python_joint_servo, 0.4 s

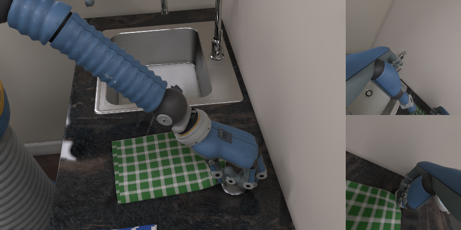R joints 116 6 -8 69 16 -7 -11, 920 -421 943, 4 -1 -100, 98 -20 5, 30, tips 26 47 198, 42 102 200, 11 103 200, -19 64 106. L joints 140 33 47 143 30 71 20, 630 76 1267, 62 -68 -39, -73 -69 3, 154, tips 26 17 196, 37 -167 199, 7 -168 200, -22 -169 194. Torso joints 318. Camera 744 -1052 1789, 3 73 -69, 100 -8 -5
right.servo_j([2.024, 0.112, -0.139, 1.198, 0.277, -0.130, -0.196])
right.gripper.move(0.030)
right.move_thumb(0.026, 0.047, 0.198)
right.move_index(0.042, 0.102, 0.200)
right.move_middle(0.011, 0.103, 0.200)
right.move_ring(-0.019, 0.064, 0.106)
left.servo_j([2.444, 0.577, 0.822, 2.499, 0.522, 1.239, 0.347])
left.gripper.move(0.154)
left.move_thumb(0.026, 0.017, 0.196)
left.move_index(0.037, -0.167, 0.199)
left.move_middle(0.007, -0.168, 0.200)
left.move_ring(-0.022, -0.169, 0.194)
torso.move(0.318)

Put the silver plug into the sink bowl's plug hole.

right.servo_j([2.053, 0.107, -0.148, 1.209, 0.276, -0.149, -0.192])
right.gripper.move(0.031)
right.move_thumb(0.026, 0.046, 0.198)
right.move_index(0.042, 0.103, 0.200)
right.move_middle(0.011, 0.103, 0.199)
right.move_ring(-0.019, 0.065, 0.106)
